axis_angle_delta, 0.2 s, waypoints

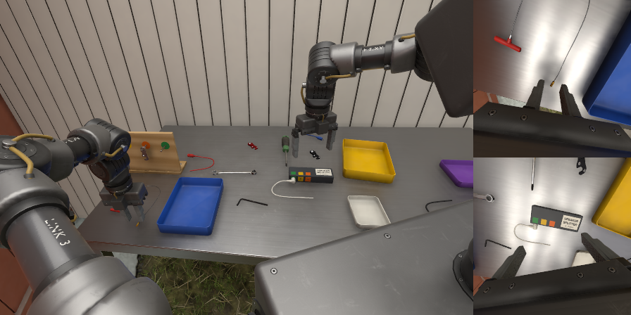R 608 -179 141, 0 0 -100, 0 -100 0, 110. L 612 400 33, 4 -1 -100, -32 -95 0, 31. Camera 4 214 584, 81 -19 -55, -27 -96 -7

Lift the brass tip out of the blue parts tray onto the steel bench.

right position: -0.1 0.0 0.0
left position: 0.1 0.0 4.7; rotation: -0.63 -0.77 0.01 5.4; gripper: 3.7
